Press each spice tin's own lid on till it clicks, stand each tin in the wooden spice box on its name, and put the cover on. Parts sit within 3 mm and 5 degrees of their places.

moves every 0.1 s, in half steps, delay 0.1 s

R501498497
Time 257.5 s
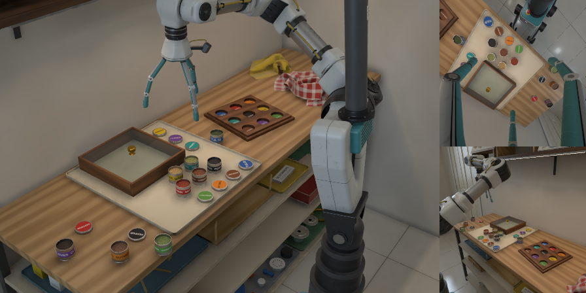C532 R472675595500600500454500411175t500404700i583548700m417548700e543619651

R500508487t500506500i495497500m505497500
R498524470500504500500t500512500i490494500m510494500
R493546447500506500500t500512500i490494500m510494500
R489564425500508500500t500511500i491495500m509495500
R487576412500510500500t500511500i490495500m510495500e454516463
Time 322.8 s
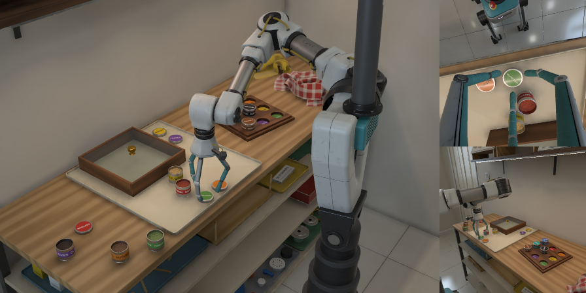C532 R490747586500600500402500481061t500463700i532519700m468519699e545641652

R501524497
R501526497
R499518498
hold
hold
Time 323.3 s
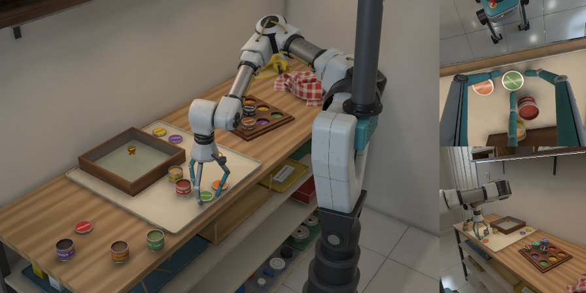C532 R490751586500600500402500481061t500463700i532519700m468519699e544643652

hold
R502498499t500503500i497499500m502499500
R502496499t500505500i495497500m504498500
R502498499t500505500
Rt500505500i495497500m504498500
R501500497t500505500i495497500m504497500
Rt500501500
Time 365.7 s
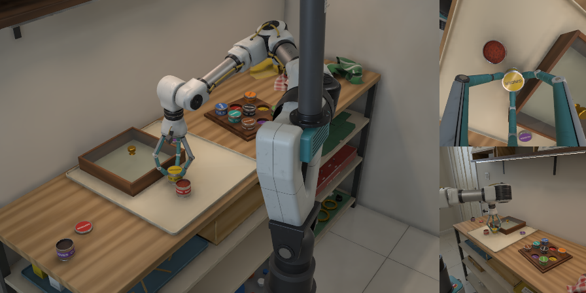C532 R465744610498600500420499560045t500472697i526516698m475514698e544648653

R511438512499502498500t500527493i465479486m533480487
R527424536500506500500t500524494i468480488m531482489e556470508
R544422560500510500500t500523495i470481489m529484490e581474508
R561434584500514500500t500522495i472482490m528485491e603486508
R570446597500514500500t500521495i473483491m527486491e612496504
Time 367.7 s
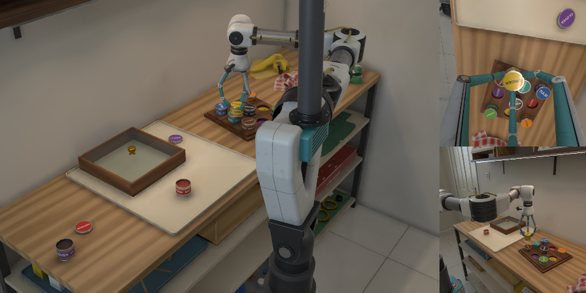C532 R519724690499600499451500587046t500471698i526516699m474515699e602652647

R578502609502516499500
R576508609502516499500
R574516606502516499500
R571530601502516499500
R563544589502514499500
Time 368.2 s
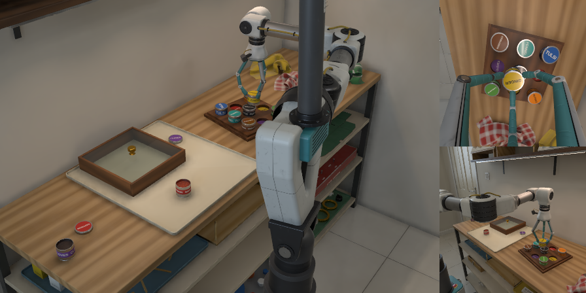C532 R538727717499600499463501593046t500471698i526516699m474515699e600652648

R545552562502510499500e463496515
R527552536e471498513
R514532513e481498507
Re488500504
R501500497i475486492m523486492
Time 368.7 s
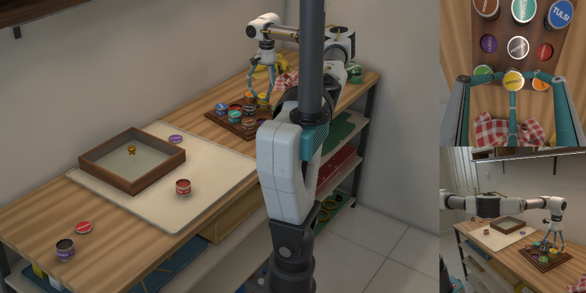C532 R546737729499600499468501595046t500471698i526516699m474515699e595652650

R500496496502502499500
R500496496
hold
hold
hold
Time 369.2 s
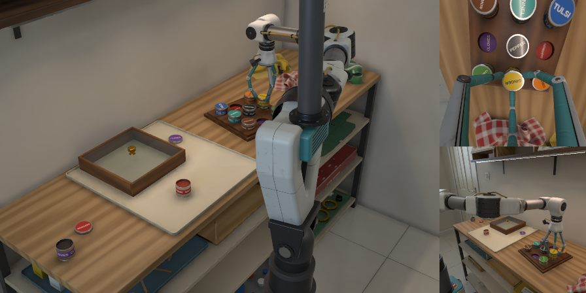C532 R546737729500600500469500595046t500471698i526516699m474514699e595652650

hold
R501496493
hold
Ri476485493m524488493
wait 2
R500500496501498502500
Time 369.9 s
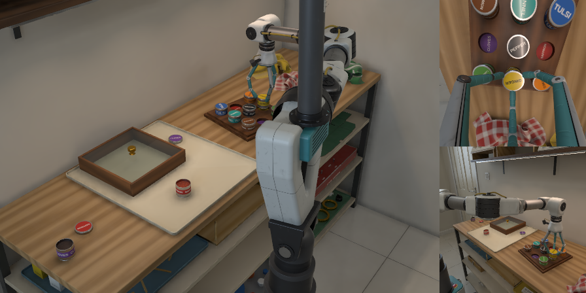C532 R546737729500600500469500595046t500472698i526516699m474515699e596652650

R500504496503498501500
R500512496
R500516496
R502518495
R503518496i475485492m523486492
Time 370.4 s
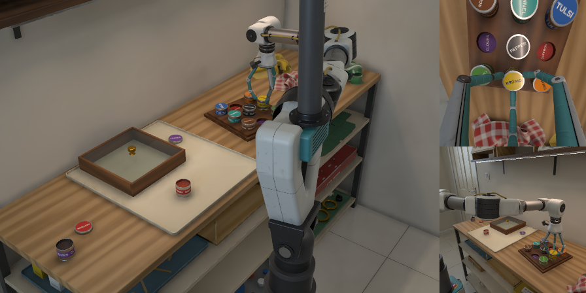C532 R545740729499600501468499595046t500472698i526516699m475515699e596652650

hold
hold
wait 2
Rt500510498i487493497m512493497
R500494496t500499500i500500501m500500501
R500492496i501500500m499500500
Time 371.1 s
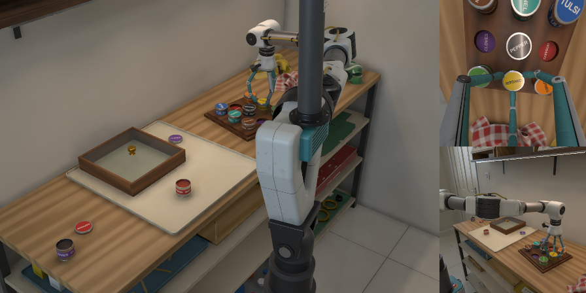C532 R546742729499600501468499595047t500471698i527517700m474515699e596652650

R499488494t500498500i501500500m499501500
R493476490500498500500t500498500i501501499m499501499
R482462482500496500500t500498500i502501500m498501500
R453460465500492500500t500491501i507504500m493504500
R427470450500488500500t500491501i507503500m493504500
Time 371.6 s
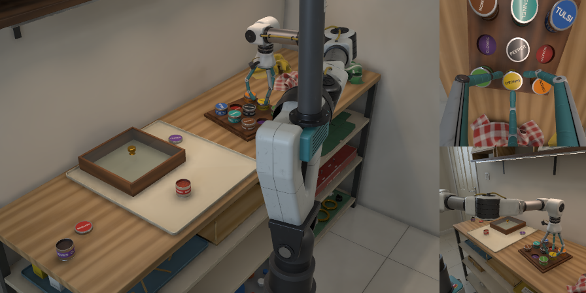C532 R543738727499600501467499594054t500468698i529518700m471517699e596652650

R406484435500484500500
R398492428500482500500
R396494427500482500500t500499500m499500500
R396496427500482500500
R396496427500482500500e450486516
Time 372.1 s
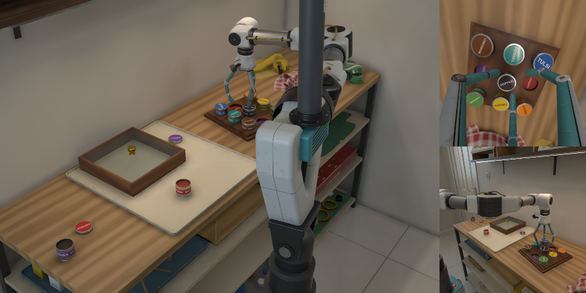C532 R520736712499600501454498589069t500459699i536521700m465520699e591651651

R396498427497482499500
R396496427498482501500
R396496427498482501500
R396496427500484500500
R396496427500484500500
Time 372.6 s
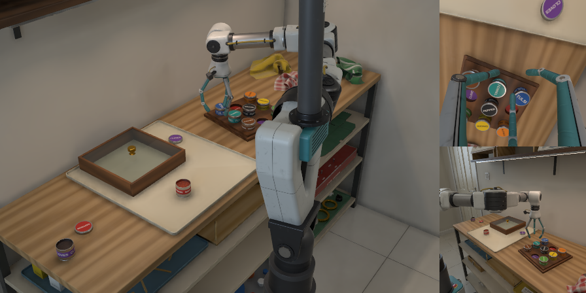C532 R499736698500600501444499583069t500459699i536521700m465520699e582649654

R396500427500482500500e423488508
R396500427498482501500e420488505
R398504428500482500500e411486502
R399510430500482500500
R406526434500484500500
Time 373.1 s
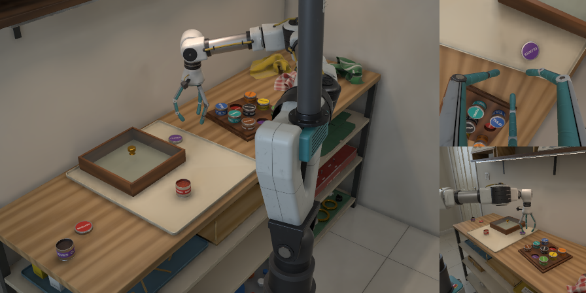C532 R473737681500600501432500573069t500459699i536521700m465520699e560645655

R416538442498486501500
R440546457498490501500
R464544473
R486530487501496502500
R497514495
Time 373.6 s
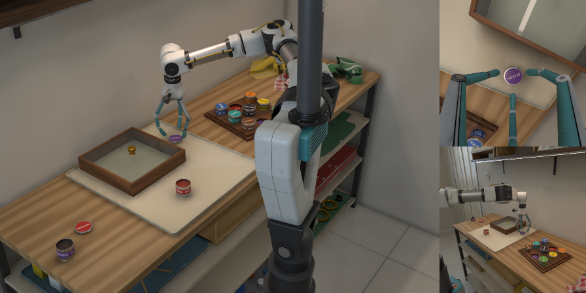C532 R461745673501600500427501568069t500459699i536521700m465520699e549648654

hold
hold
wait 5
R501510497t500505500i496497500m504498500
R503522496
R503526496t500505500i496497500m504498500
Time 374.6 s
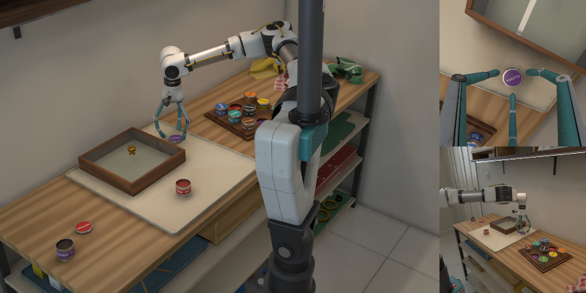C532 R461748673500600500426500568065t500462699i534519700m466520699e548650654

R503518496t500505500i495498500m504498500
R501506497t500505500i495498500m504498500
Rt500505500i495498500m504498500
Rt500505500i495497500m504498500
Rt500505500i495497500m504497500
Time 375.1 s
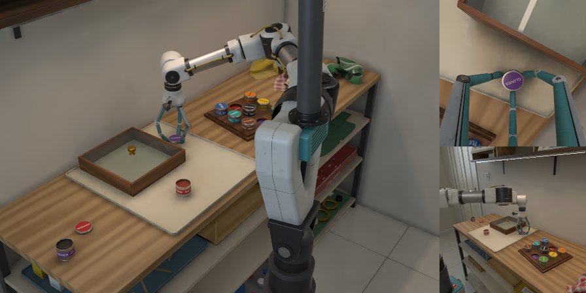C532 R461751673500600500426500568052t500469699i528516700m471517699e548651654

Rt500502500i496497499m503498500
R501494497t500508497i488493496m511493497
R499474494t500514495i480488493m519489494
R495448485t500517495i479488493m522488493e500478500
R484422461e497470499
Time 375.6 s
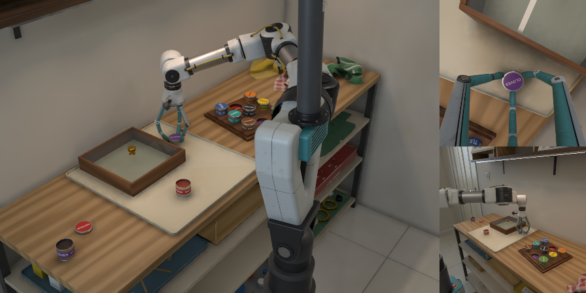C532 R460748672500600500426500568047t500472698i526515699m473515699e548649654

R474410435498500501500t500515497e492464497
R461416410e479470495
R454430393e464472491
R452448383497500499500e456476489
R447460379
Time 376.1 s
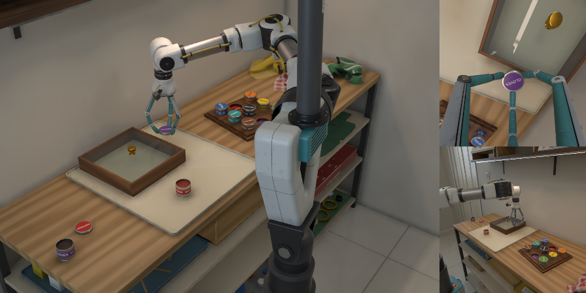C532 R453733656499600499426500568047t500472698i526515699m473515699e545643653

R447472374
R446480373496500502500
R446486373e435488477
R444490373496500502500
R444492373496500502500
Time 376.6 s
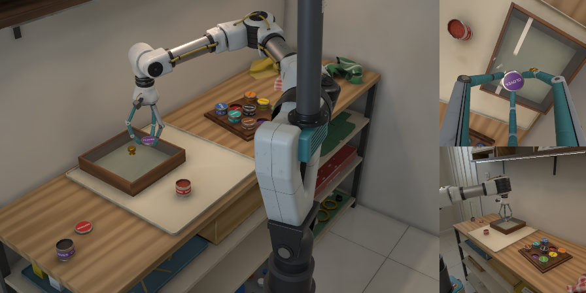C532 R440727626499600498426501568047t500472698i526515699m473516699e529638648

R445494371
R446496373496500502500e421496459
R446496373496500502500e421494455
R444496373496500502500e421496451
R444498373496500502500e422506448
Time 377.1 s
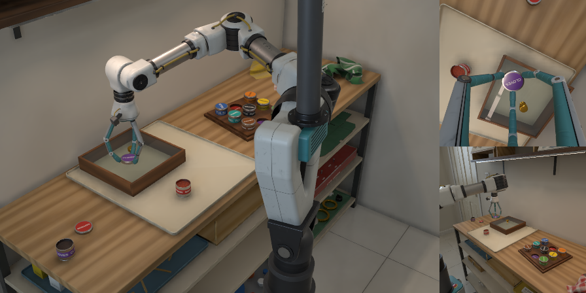C532 R428727597498600495426502568047t500472698i526515699m473516699e511637638

R444498373496500502500i479488493m522489493e421506442
R445498371496500502500e423506436
R445498371496500502500e424506431
R445498371e426510425
R444498373496500502500e427508418
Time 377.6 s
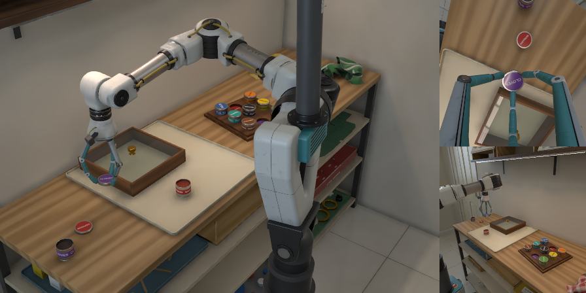C532 R415727569498600493426503568046t500472699i526515699m473516699e493638623

R446500373
R447504374497500504500
R447512374
R449528382e441532402
R454540393496500502500i478489493e451532408
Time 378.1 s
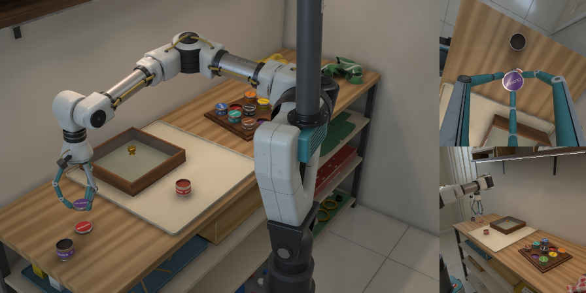C532 R404729544497600491426504568046t500472698i526515699m474516699e480640607

R467552422e465540431
R480550452e480534456
R493536477e488526477
Re495514491
hold
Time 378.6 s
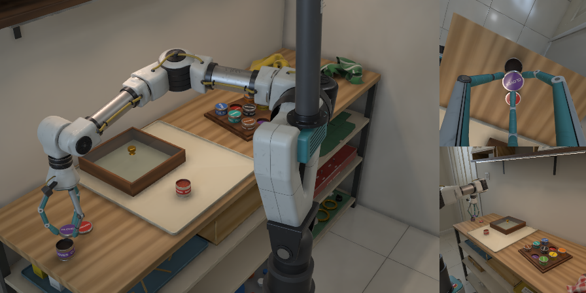C532 R398739531497599490426504568046t500472698i526515699m473516699e473647592

R502498499501500502500
hold
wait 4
R502500499
hold
hold
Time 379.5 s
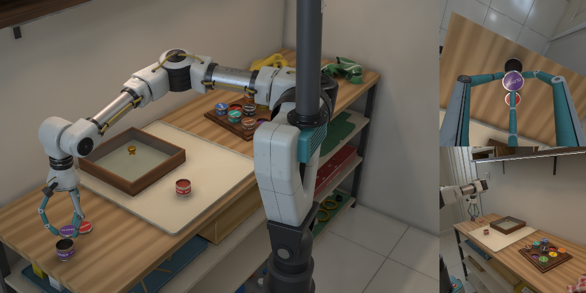C532 R398739531496599490426504568046t500472698i526515699m473516699e473647593

R496508479497502499500
R492516462
R492518457497500499500t500514497i478489493m523490493
R493514465
R496508479
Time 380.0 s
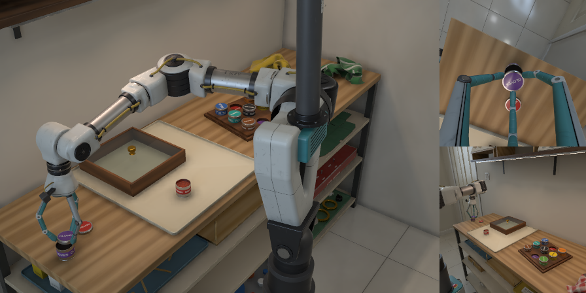C532 R397742526497599489427505568046t500472699i526516699m474516699e471650588

R499504485
R498502487506500499500
R499502489513500498500
R499506489516500496500
R499508489517500498500
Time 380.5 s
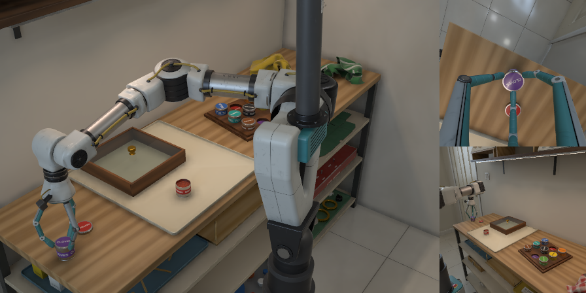C532 R396743523497600492427504568047t500472699i526516699m474516699e470651584

R499506494513500498500
hold
Ri477490493m522488493
R502500499
hold
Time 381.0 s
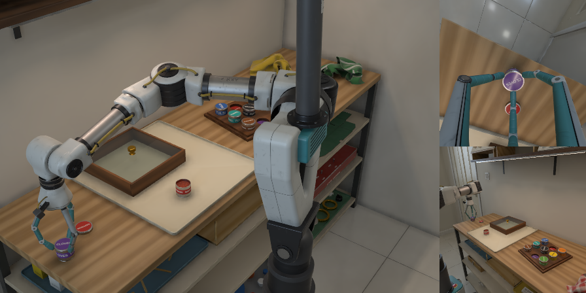C532 R396744523499600499427499568046t500472699i526516699m474516699e469651578

Rt500519495i471486490m529485490
R502502499t500535487i452474477m547474477
R502504499t500548479i438466463m562466463
R502508499i437465462m562465462
R502514499m563465462
R502520499
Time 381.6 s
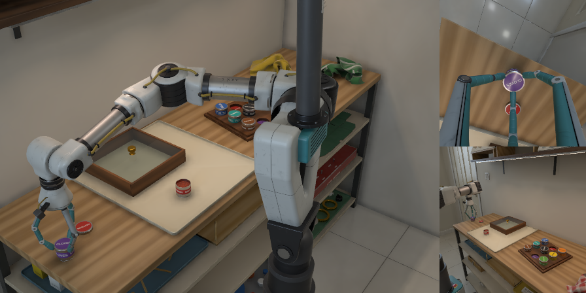C532 R396745523498600500427499568044t500475697i525516699m474516698e469651578

R502524499
R500524500
Rt500547479i439463463m560464465
hold
hold
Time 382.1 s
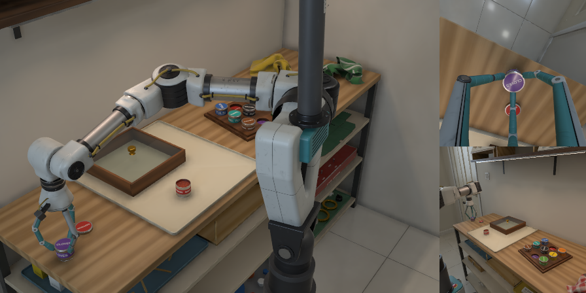C532 R396745523498600500427499568044t500474697i525516698m474515698e469652577

hold
R502502499t500545481i443466467m558467468
R502484499t500538486i451470475m550472476e502484504
R504464503t500531491i458475482m542477483
R512440510t500527492i463478485m537479485
R528420528t500524494i466479487m534481488
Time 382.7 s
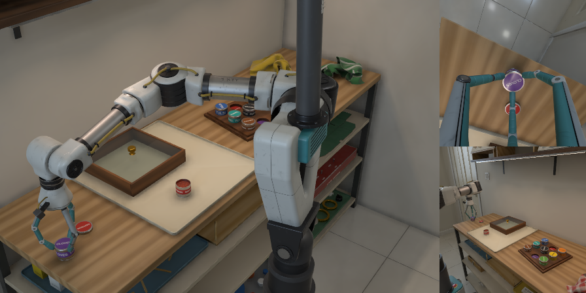C532 R396744523499600500427499568045t500474697i525516699m473515699e469650578

R545414549t500522494i469481488m531483489
R561420572t500521495i471482490m529484490e536440596
R574434584t500520495i472484491m528485491e548444608
R581450593i473484491m527485491e556452610
R585464596t500519495i474485491m526486492
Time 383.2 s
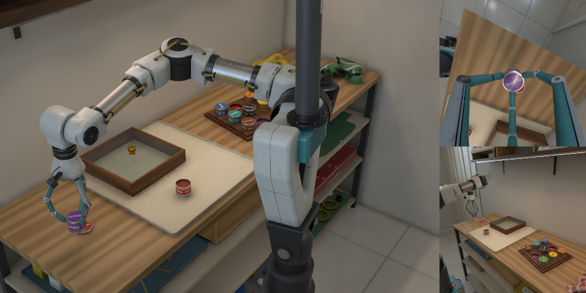C532 R405727535498600500427499568046t500472698i526515699m473515699e475638595

R587476600m525486492
R587482600
R587488600t500518496i475485492e579488597
R587492600m524486493e585488591
R587494600e593490590
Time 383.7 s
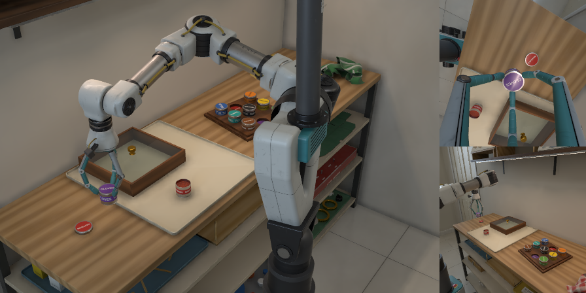C532 R424722557498600499427499568046t500472698i526515699m473515699e491632620

R587494600
R587496600
R585498600
R587498600
R586498598e616508560
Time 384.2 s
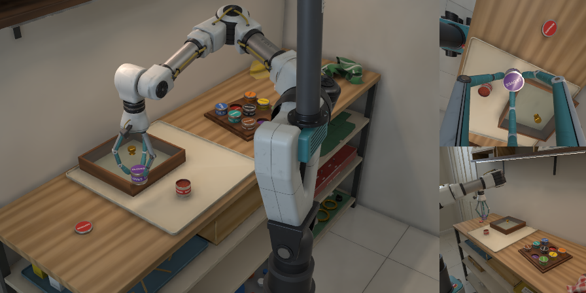C532 R445721583498600499427499568046t500472698i526515699m473515699e519632642

R586498598e618506552
R586498598
R587498600
R587498600
R587498600
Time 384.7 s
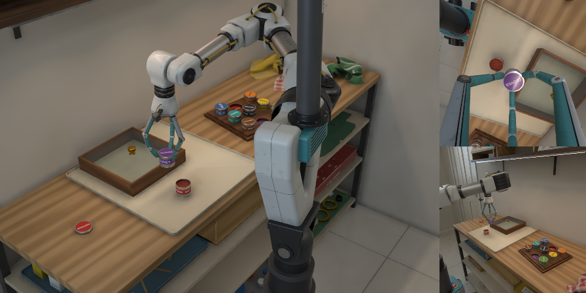C532 R462721603498600499427499568046t500472698i526515699m473515699e541634651

R587498600e629526515
R587498600e627526507
R587496600e623532500
R587498600e620536493
R586498598
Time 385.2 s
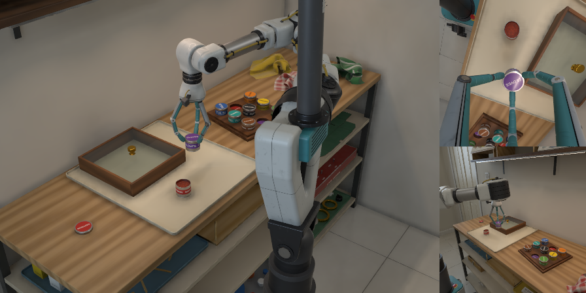C532 R483721628498600499427499568046t500472698i526515699m473515699e575642654

R586498598
R585496600
R585496600
R587498600
R587498600
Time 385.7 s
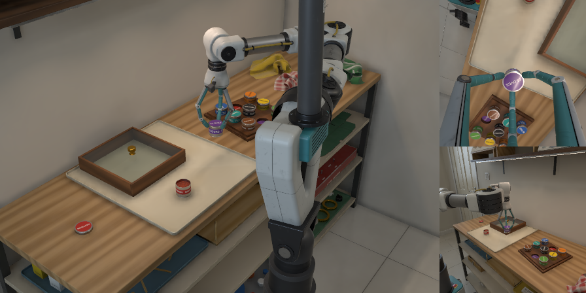C532 R502721651498600499427499568046t500472698i526515699m473515699e597650649

R587496600t500518495i477485492m523486493
R587498600
R586500598
R586504598e542522476
R587508600e532520479
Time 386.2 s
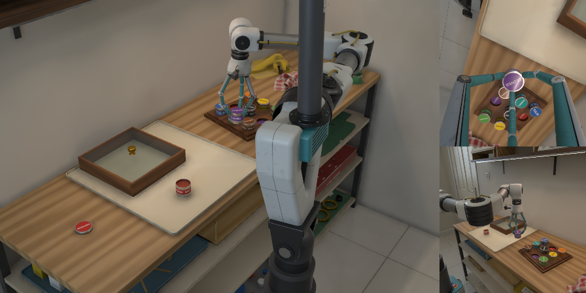C532 R519721672498600499427499568046t500472698i526515699m473514699e608654644

R584516599e525522483
R582526595
R576544587
R565558575
R546562551
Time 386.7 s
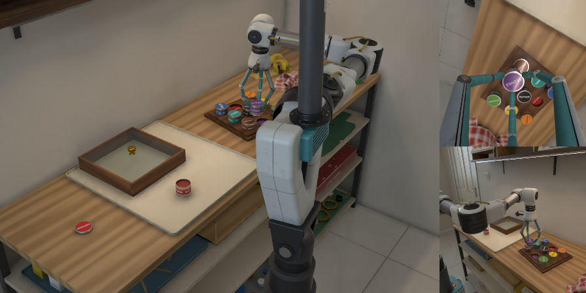C532 R538727694498600499427499568046t500472698i526515699m473514699e614658641

R527556527502500499500
R512534510
hold
R501502497
hold
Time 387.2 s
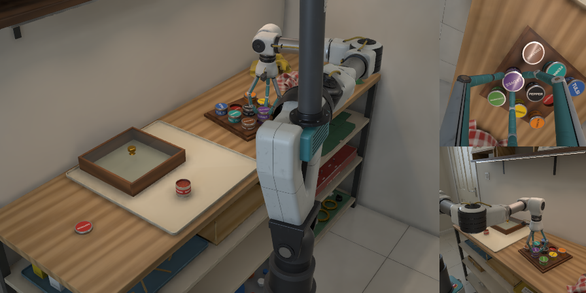C532 R544738701499600499427500568046t500472698i526515699m473514699e615658641

hold
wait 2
R500494496
R498494496
R498494496
hold
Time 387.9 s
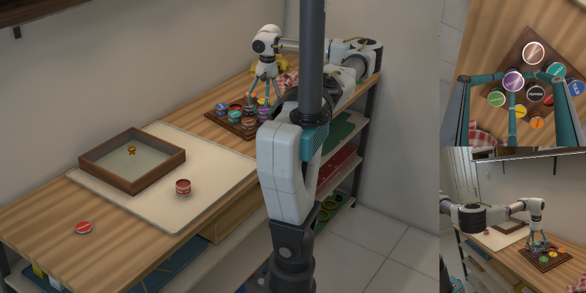C532 R544738701499600499427500568046t500472698i526515699m473514699e615658641

hold
R500500496
R500506496
R502512495
R503516496
R501518497
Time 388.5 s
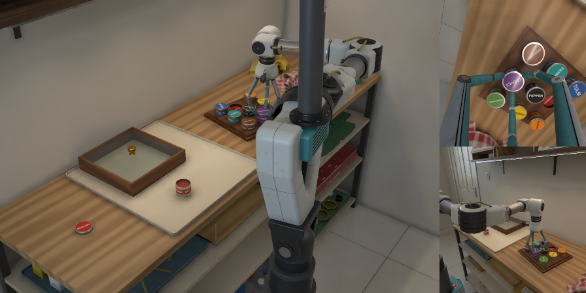C532 R544739701499600499427500568046t500472698i526515699m473514699e614658641

R501516497
R501510497
hold
hold
hold
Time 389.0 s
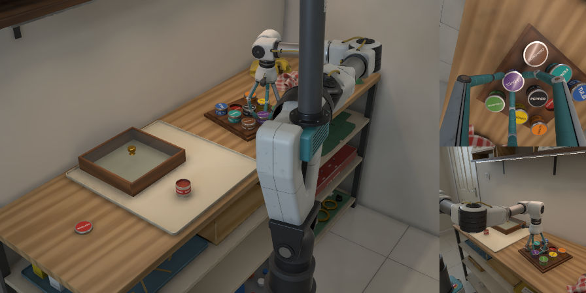C532 R544742701499600499427500568046t500472698i526515699m472515699e614658641

Rt500514496i483488495m518489495
R500494496t500505499i494496499m506496499
R500492496t500499500i501500500m499500500
R500488496t500499500i501501500m499501500
R492472488500498500500t500498500i501501500m499501500
R482454478t500498500i501501500m498501500
R458446452500494500500t500494500i505503500m495503500
R436450427500490500500t500491501i508504500m494504500
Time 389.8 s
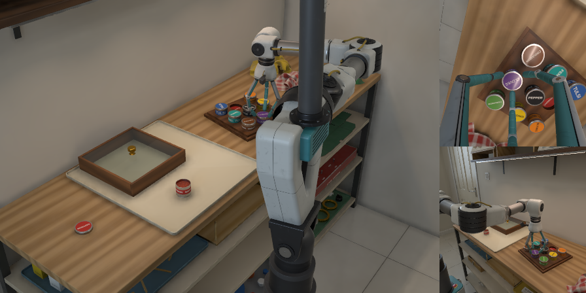C532 R541737699499600499426499567053t500469698i528517700m470516699e614657641

R418464409500486500500t500492501e479498511
R410476402500484500500t500495501m498502500
R406486400500484500500
R407494397500484500500t500499500
R407498397498484501500t500499500
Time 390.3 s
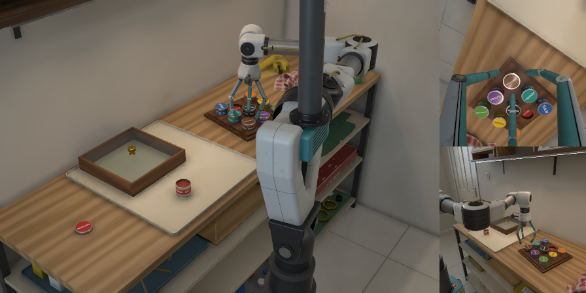C532 R525731682499600500420499560068t500460699i535521699m465520699e610656643

R407498397498484501500
R407496397498486501500
R407496397500486500500
R407496397500486500500e418472528
R408498399500484500500e411468528
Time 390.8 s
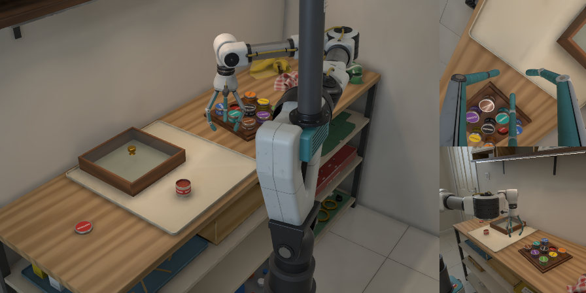C532 R502731657500600500413500549069t500459699i535521699m465520699e592649651

R408498399499484503500e401466521
R408498399499484503500
R407496397498484501500
R407498397500484500500
R405496398500486500500e377472500
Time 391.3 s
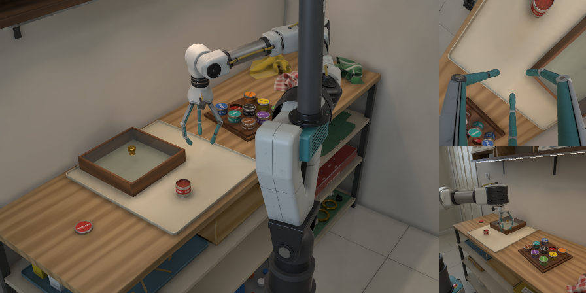C532 R481731635500600500408500538069t500459699i535521699m465520699e567642655

R405498398500486500500
R408496399499484503500
R408498399499484503500
R408498399499484503500e382486470
R407498397500486500500
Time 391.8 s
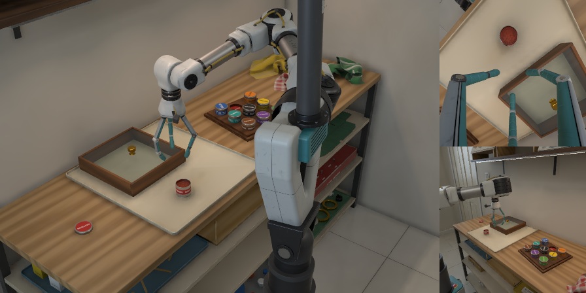C532 R460731613499600500404499527069t500459699i535521699m465520699e538637651

R407496397500486500500
R407496397500484500500
R408496399500484500500e387502441
R408498399500484500500e393500436
R405498398499484503500e396502427
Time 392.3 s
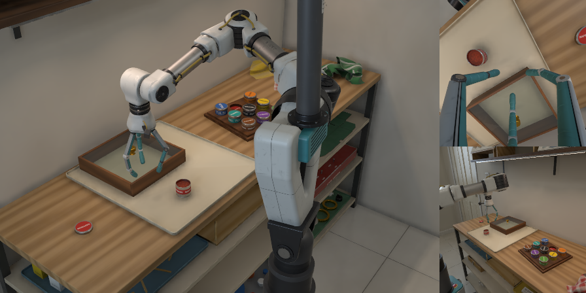C532 R442731593501600500401501517069t500459699i535521699m465520699e516636641

R407500397499484503500e399506421
R408504399501486502500
R408508399501486502500
R409516401501486502500
R412528401498484501500e421534403
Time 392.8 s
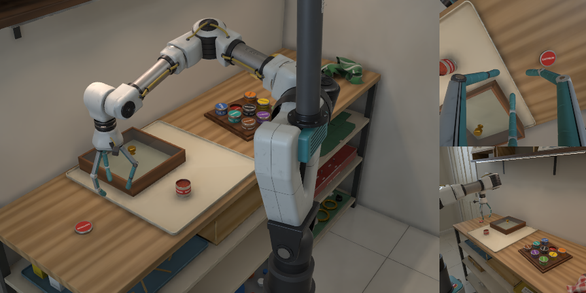C532 R420732571500600500400500505069t500459699i535521699m465520699e492638623

R418544409498486501500
R429558422501488502500
R451564444501492502500
R472558467
R488538486
